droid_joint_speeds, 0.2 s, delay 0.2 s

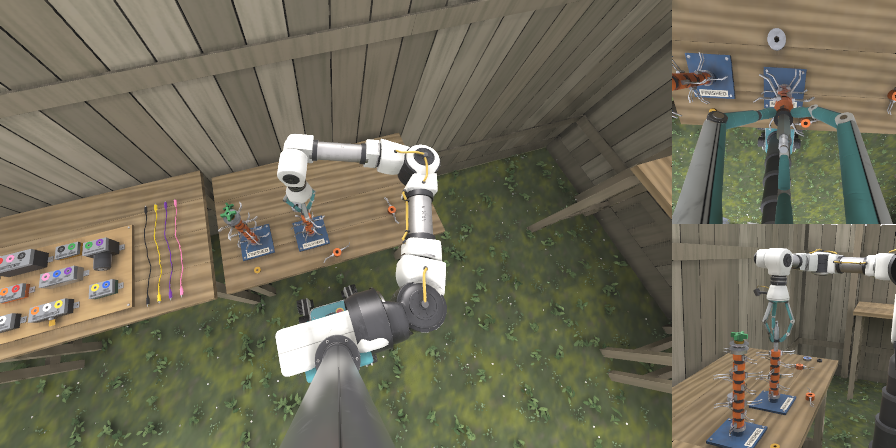R joints 90 28 -87 99 -91 93 8, 465 -9 268, 0 0 -100, -44 -90 0, 24, tips 0 -19 198, 16 9 198, -16 9 198. Torso joints 384. Base. Camera 50 -21 1163, 35 -9 -93, -27 -96 0

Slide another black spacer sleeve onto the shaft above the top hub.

[-0.01, 0.00, -0.01, 0.00, -0.01, -0.01, 0.00, 0.85, 0.000, -0.024, 0.003, 0.036, 0.018, 0.010, -0.036, 0.019, 0.010, 0.000, 0.000, 0.000, 0.00]
